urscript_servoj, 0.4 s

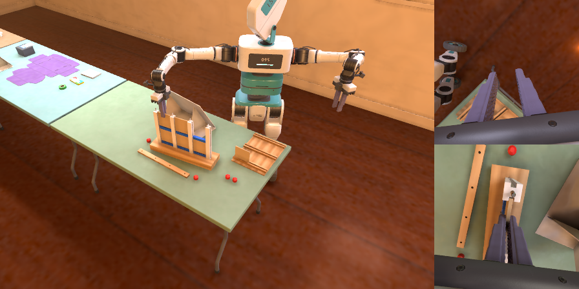R joints 111 73 -110 67 95 -93 -76, 448 -589 271, 0 0 -100, -93 37 0, 5. L joints 117 69 -98 97 102 -105 -38, 430 399 363, 0 0 -100, 92 40 0, 32. Torso joints 396. Base. Camera 1883 -180 1334, -75 -5 -66, -7 100 1
servoj([1.9331, 1.2716, -1.9128, 1.1615, 1.6658, -1.6222, -1.3184]) # right
rq_move(246) # right
servoj([2.0387, 1.1973, -1.7147, 1.6886, 1.7789, -1.8393, -0.6549]) # left
rq_move(192) # left
set_torso([0.396])
set_base([0.000, 0.000, 0.0000])

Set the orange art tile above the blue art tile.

servoj([1.9414, 1.2709, -1.9301, 1.1621, 1.6721, -1.6148, -1.3185]) # right
rq_move(255) # right
set_base([0.000, 0.000, -0.0003])
